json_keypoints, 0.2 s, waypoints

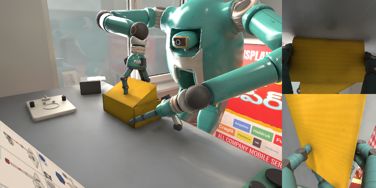R 456 -8 105, 19 8 -98, -98 2 -19, 70, tips 0 -45 145, 12 42 146, -12 42 146. L 472 89 33, 1 -85 -53, 100 1 1, 126, tips 0 78 143, 12 -77 144, -12 -80 142. Base. Camera 941 559 344, -64 -70 -32, -74 68 0
{"right": {"points": [432.7, -17.3, 222.2, 499.7, -8.5, 113.4, 411.7, -6.7, 96.3], "thumb": [0.0, -44.9, 145.3], "index": [11.5, 41.8, 146.3], "middle": [-11.5, 41.9, 146.5]}, "left": {"points": [470.9, 190.9, 96.4, 545.3, 89.8, 33.4, 399.2, 88.4, 32.5], "thumb": [0.0, 78.1, 143.4], "index": [11.5, -76.8, 144.4], "middle": [-11.5, -80.3, 142.0]}, "base": [0.0, 0.0, 0.000]}

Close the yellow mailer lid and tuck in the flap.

{"right": {"points": [432.1, -17.9, 218.1, 497.8, -8.9, 108.8, 411.4, -7.2, 92.4], "thumb": [0.0, -44.6, 145.6], "index": [11.5, 40.5, 146.0], "middle": [-11.5, 41.9, 147.5]}, "left": {"points": [470.7, 190.2, 97.1, 544.3, 88.7, 34.6, 399.8, 88.5, 32.0], "thumb": [0.0, 63.7, 148.6], "index": [11.5, -61.9, 149.4], "middle": [-11.5, -73.9, 145.1]}, "base": [0.3, 0.1, 0.000]}
